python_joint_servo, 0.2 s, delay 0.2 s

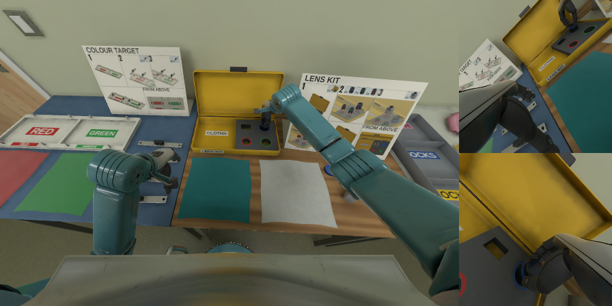R joints 57 15 -42 68 21 -69 32, 656 -163 70, 0 -1 -100, 100 0 0, 36, tips 15 23 124, 21 72 125, 4 74 125. L joints 7 9 -15 144 -1 -108 17, 370 184 112, -4 0 -100, -100 0 4, 96, tips 15 12 123, 21 -106 124, 4 -106 125. Torso joints 313. Base. Head 0 55. Camera 139 0 557, 57 0 -82, 0 -100 0
right.servo_j([0.990, 0.270, -0.739, 1.186, 0.371, -1.200, 0.566])
right.gripper.move(0.036)
right.move_thumb(0.015, 0.023, 0.124)
right.move_index(0.021, 0.072, 0.125)
right.move_middle(0.004, 0.074, 0.125)
left.servo_j([0.128, 0.156, -0.265, 2.509, -0.024, -1.891, 0.298])
left.gripper.move(0.096)
left.move_thumb(0.015, 0.012, 0.123)
left.move_index(0.021, -0.106, 0.124)
left.move_middle(0.004, -0.106, 0.125)
torso.move(0.313)
base.move(0.000, 0.000, 0.000)
head.move(-0.001, 0.960)

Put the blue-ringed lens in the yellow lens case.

right.servo_j([0.979, 0.263, -0.742, 1.164, 0.362, -1.173, 0.566])
right.gripper.move(0.021)
right.move_thumb(0.017, 0.049, 0.115)
right.move_index(0.020, 0.056, 0.121)
right.move_middle(0.004, 0.065, 0.122)
head.move(0.000, 0.960)
